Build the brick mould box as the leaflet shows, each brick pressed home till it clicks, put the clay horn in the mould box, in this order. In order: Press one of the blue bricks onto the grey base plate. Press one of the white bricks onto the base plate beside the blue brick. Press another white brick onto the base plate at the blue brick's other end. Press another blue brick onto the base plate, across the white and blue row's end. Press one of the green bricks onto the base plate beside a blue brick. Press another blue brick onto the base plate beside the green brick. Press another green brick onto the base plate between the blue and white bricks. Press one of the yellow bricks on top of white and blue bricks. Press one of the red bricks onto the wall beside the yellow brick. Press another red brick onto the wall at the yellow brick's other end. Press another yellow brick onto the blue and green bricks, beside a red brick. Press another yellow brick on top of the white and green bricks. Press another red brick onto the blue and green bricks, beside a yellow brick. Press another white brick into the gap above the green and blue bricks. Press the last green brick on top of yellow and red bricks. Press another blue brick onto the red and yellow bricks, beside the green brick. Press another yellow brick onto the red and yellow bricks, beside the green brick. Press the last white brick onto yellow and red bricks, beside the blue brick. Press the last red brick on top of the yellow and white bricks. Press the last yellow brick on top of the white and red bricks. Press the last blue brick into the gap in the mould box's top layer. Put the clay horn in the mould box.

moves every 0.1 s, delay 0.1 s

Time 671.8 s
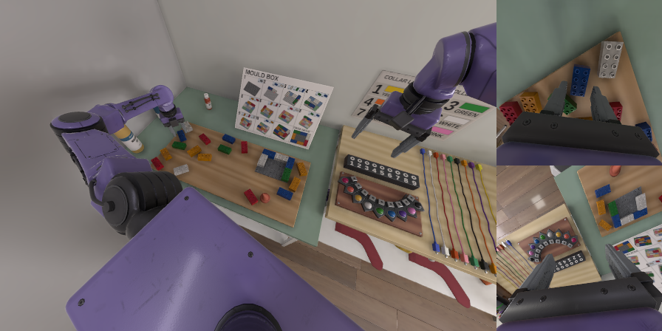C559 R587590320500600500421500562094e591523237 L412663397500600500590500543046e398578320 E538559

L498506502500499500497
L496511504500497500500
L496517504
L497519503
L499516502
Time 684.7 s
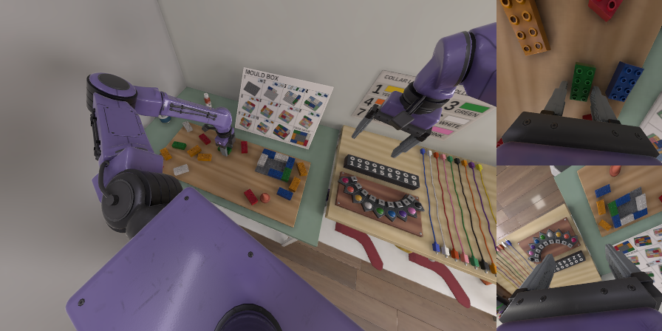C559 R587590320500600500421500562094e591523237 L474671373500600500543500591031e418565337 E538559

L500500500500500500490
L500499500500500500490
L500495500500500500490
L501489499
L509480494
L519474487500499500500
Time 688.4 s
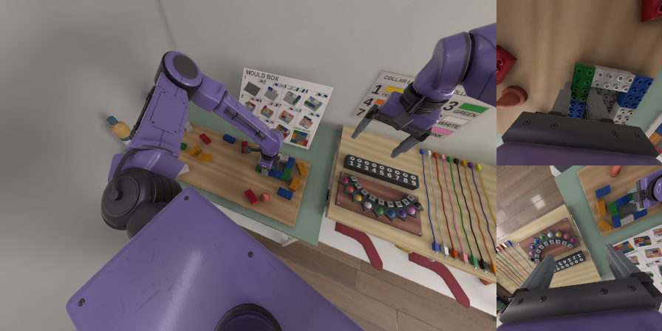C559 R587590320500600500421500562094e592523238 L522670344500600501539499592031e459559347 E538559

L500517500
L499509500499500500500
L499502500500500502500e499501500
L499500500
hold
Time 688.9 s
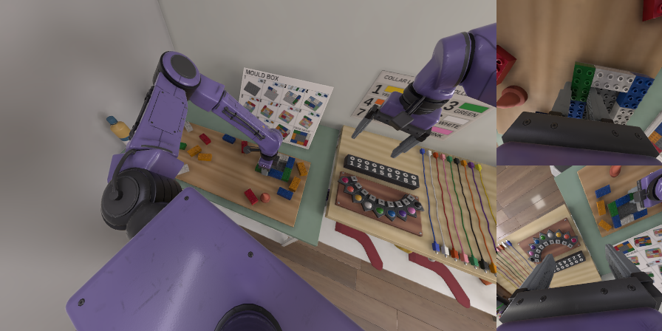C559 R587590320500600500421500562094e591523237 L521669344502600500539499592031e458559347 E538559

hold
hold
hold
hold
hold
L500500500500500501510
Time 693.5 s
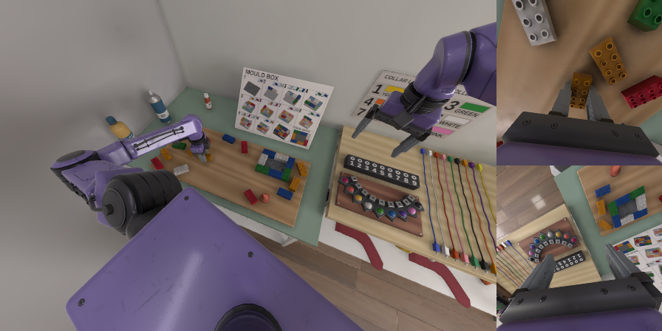C559 R587590320500600500421500562094e591523237 L447671363500600500504500600031e392595303 E538559

L500499500
L500495500e500503497
L502489500
L509479500500502500500
L519472500500504500500
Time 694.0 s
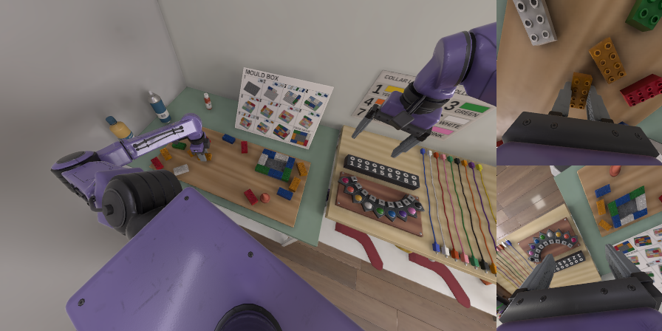C559 R587590320500600500421500562094e591523237 L447669363500600500504500600031e392595302 E538559

L537472500500506500500
L554478500500507500500e515466546
L563486500500507500500e527450561
L561492501500507500500e538425567
L560495502500506500500e556414568
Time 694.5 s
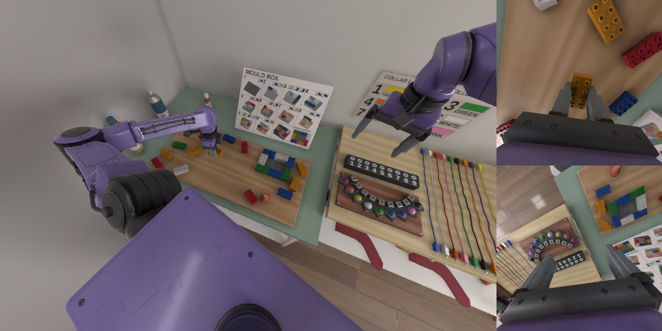C559 R587590320500600500421500562094e591523237 L464660363500600500513500599031e396586315 E538559

L562496502500506500500e571417561
L570497500500507499500e580436551
L576498499500508499500e582459541
L577498499500508498500
L577498499499508499500
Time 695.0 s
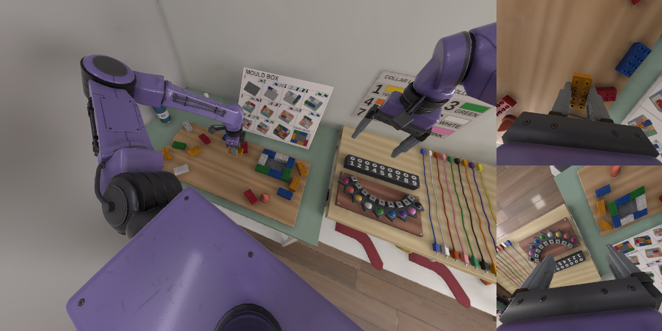C559 R587590320500600500421500562094e591523237 L489659364499600500522500598031e422557338 E538559

L576498499500508499500
L576497499500508499500
L575498499500508499500e565506508
L573500499500507498500
L563504500500507498500
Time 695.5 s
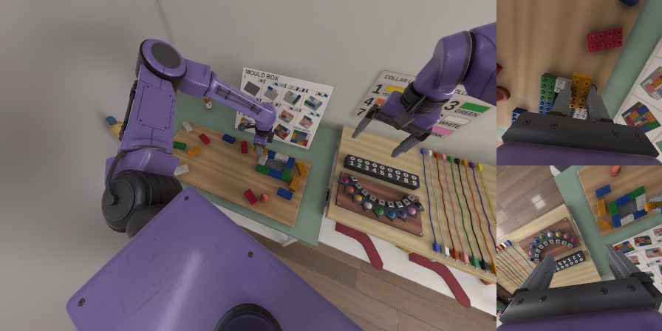C559 R587590320500600500421500562094e591523237 L518658364499600500532500595031e451553345 E538559

L548508500500506498500
L531510500500505499500
hold
L507504500
hold
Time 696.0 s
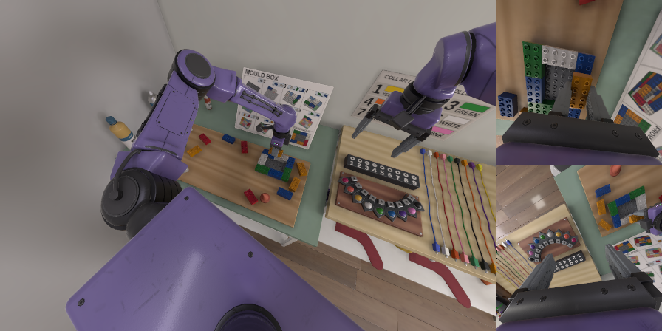C559 R587590320500600500421500562094e591523237 L533661364500600500538500592031e467558345 E538559

hold
hold
L500504501
L499507501
L499509501
L499508501
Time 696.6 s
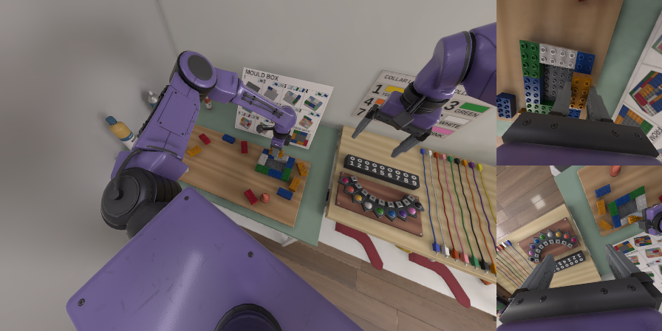C559 R587590320500600500421500562094e591523237 L534662364500600500539500592031e468558345 E538559

L500506500
hold
hold
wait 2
L500509499
L500515499
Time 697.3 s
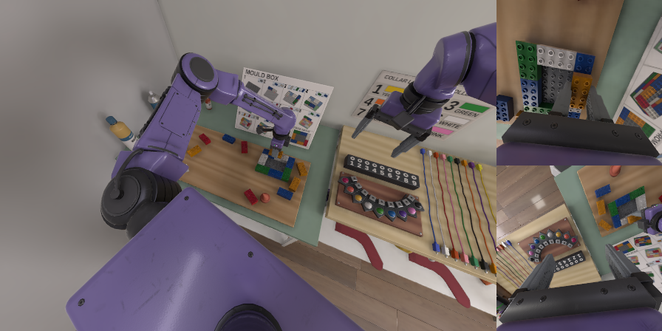C559 R587590320500600500421500562094e591523237 L534663364500600500539500592031e468559345 E538559

L500519499
L500521499
hold
L500517499
L500510499
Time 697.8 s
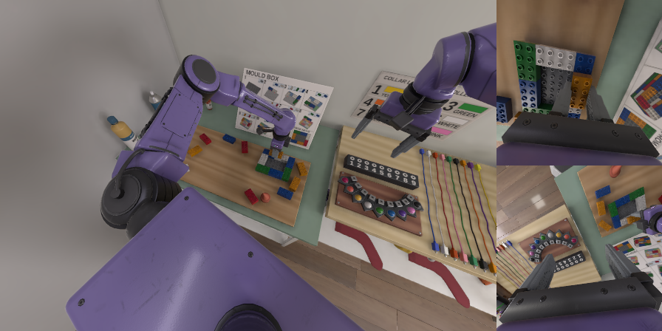C559 R587589320500600500421500562094e592523238 L535665365500600501539499592031e470561347 E538559

L500502499
L500501499e496502501
Le497503501
L500500499
hold
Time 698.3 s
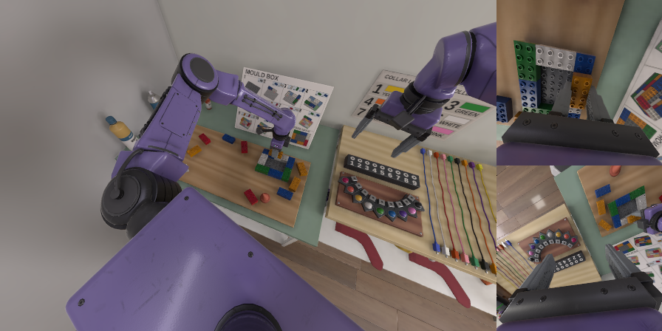C559 R587590320500600500421500562094e591523236 L534664364500600500539500592031e468560345 E538559

hold
hold
L500500500499501500510
hold
L500500500
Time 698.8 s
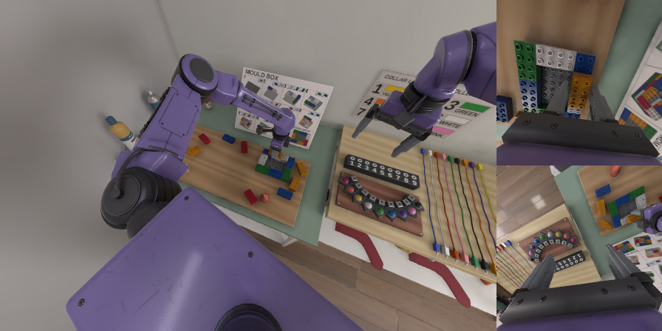C559 R587589320500600500421500562094e591523237 L534664364500600500539500592041e468560345 E538559

L500500500500500500500
L500495500
L500484500
L497476494500503500500
L491474485500508500500
L483480472500513500504
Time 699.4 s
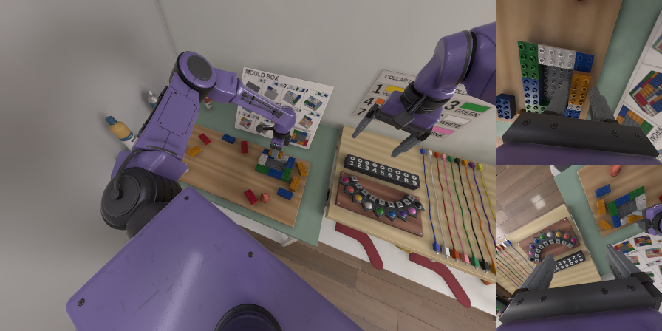C559 R587589320500600500421500562094e591523236 L534661364500600500539500592041e467558345 E538559

L475489458500515500500e473483499
L469497448500516500500e470487499
L465503442500517500500
L464505440500518501500
L464505439499518501500e479491497
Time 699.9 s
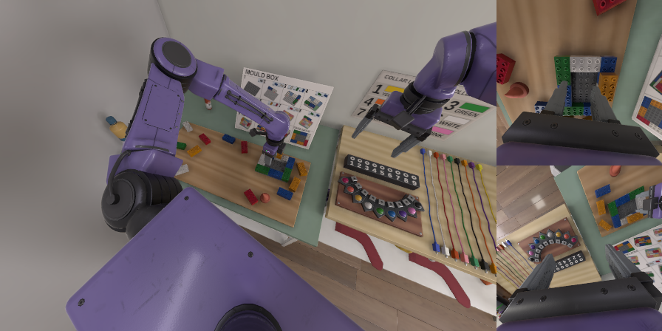C559 R587590320500600500421500562094e591523237 L524656348500600501556499583045e457552345 E538559

L464505439499518501500e480496498
L465505439499518500500
L465508441500518500500
L467510444500517500500e494502500
L472512453500516500500e500506501
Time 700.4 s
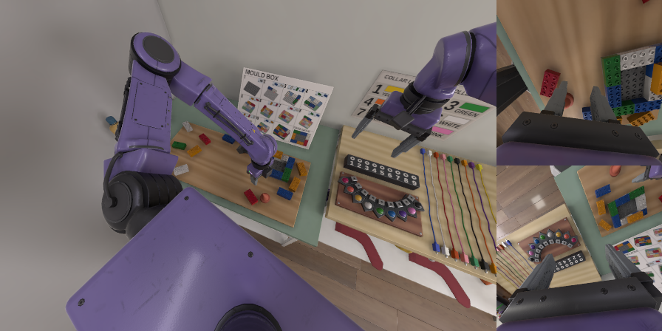C559 R587590320500600500421500562094e591523237 L510659325500600500575500566045e449549344 E538559

L481512467499513500500e502508502
L490510482499510500500e504507502
Le504505501
hold
hold
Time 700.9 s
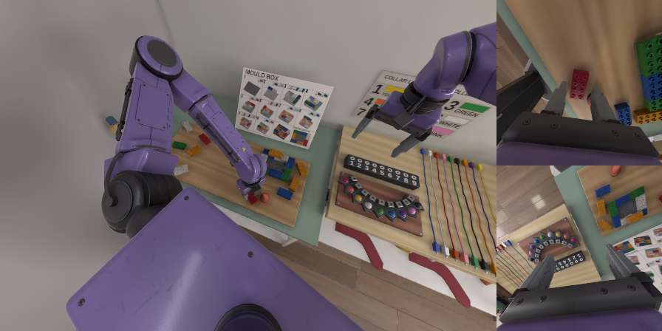C559 R587590320500600500421500562094e591523237 L503663312500600500585500553045e449551344 E538559

hold
L501508498500499500495
L502516497500498500500
L502521497
L501520499
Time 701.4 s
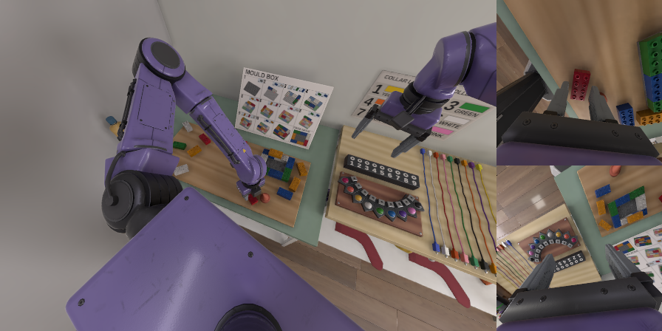C559 R587590320500600500421500562094e591523237 L503665312500600500585500553040e451553345 E538559

L500515500500499500500
L500510500
hold
hold
hold
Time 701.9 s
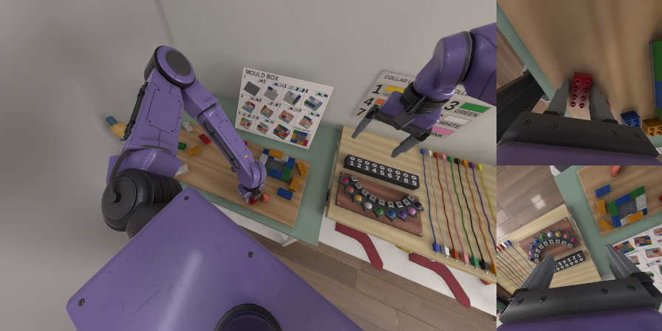C559 R587590320500600500421500562094e591523237 L503671311500600500584500554040e455556346 E538559

L500500500500500500460
hold
hold
hold
hold
L500496500e495500500
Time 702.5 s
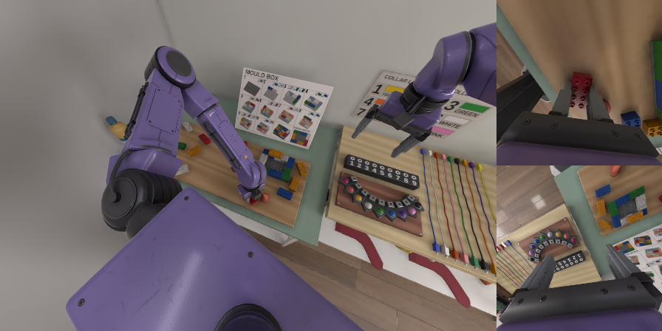C559 R587590320500600500421500562094e591523237 L503671311500600500584500554031e455556346 E538559

L500490500
L501477500500497500500
L503465503500494500500
L511455511500488500500e483471491
L521453521500485500500e488471490
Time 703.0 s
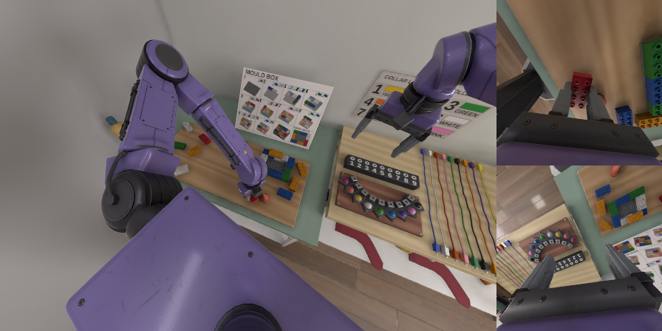C559 R587590320500600500421500562094e591523237 L504664312500600500582500557031e452553345 E538559

L533463533500483500500e501479493
L542477542500483501500e515489497
L548489547500484500500e527499500
L551497550500485500500e532505502
L551500550500485499500e532510503
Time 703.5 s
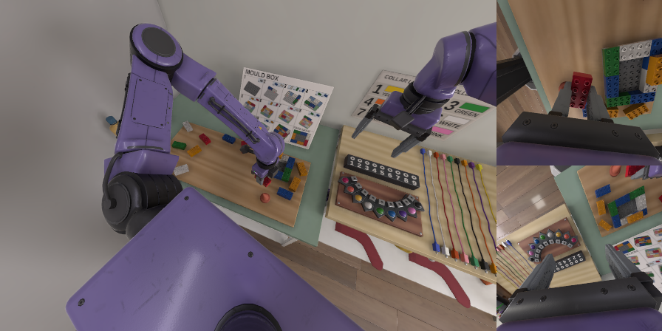C559 R587590320500600500421500562094e591523237 L518652326499600500568501574031e452546343 E538559

L551502551500485499500e535512502
L550502551500486499500e536515501
L550502551501486499500e539518500
L549505549501487500500e539520498
L546508545501487500500e539524497
